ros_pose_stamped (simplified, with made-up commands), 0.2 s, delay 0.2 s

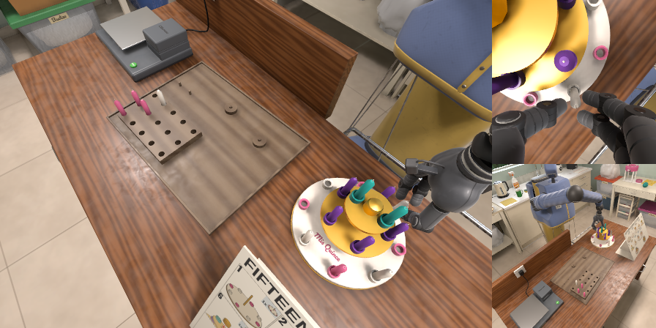R 499 199 91, -3 -2 -100, -78 -62 4, 17, tips 0 -21 176, 15 21 178, -15 15 177. Camera 898 178 594, -26 -43 -86, -85 52 0
pose: {position: {x: 0.4995, y: 0.1991, z: 0.0911}, orientation: {x: 0.900, y: -0.435, z: -0.009, w: 0.018}}
gripper: {position: 0.0170}
thumb: {thumb_x: 0.0000, thumb_y: -0.0213, thumb_z: 0.1761}
index: {index_x: 0.0152, index_y: 0.0210, index_z: 0.1781}
middle: {middle_x: -0.0152, middle_y: 0.0153, middle_z: 0.1768}

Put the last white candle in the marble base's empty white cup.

pose: {position: {x: 0.5020, y: 0.1946, z: 0.1308}, orientation: {x: 0.900, y: -0.435, z: -0.009, w: 0.017}}
gripper: {position: 0.0224}
thumb: {thumb_x: 0.0000, thumb_y: -0.0238, thumb_z: 0.1762}
index: {index_x: 0.0152, index_y: 0.0233, index_z: 0.1781}
middle: {middle_x: -0.0152, middle_y: 0.0215, middle_z: 0.1782}
